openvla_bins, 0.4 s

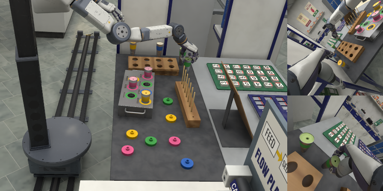R 249 -198 1814, -7 82 57, 97 -7 22, 35, tips 15 23 124, 23 72 125, 6 73 125, -10 40 64, -21 39 58. L -183 -419 1851, 20 76 62, -93 -5 35, 96, tips 15 12 123, 21 -106 124, 4 -106 125, -13 -107 122, -28 -104 102. Base. Camera 953, 7 -82 -57

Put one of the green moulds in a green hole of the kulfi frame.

130 104 111 128 128 128 50 128 134 126 127 123 127 127 123 126 128 128 126 129 129 127 128 128 128 128 128 128 255 128 128 128 128 128 128 128 128 128 128 128 128 128 128 128 128 128 128
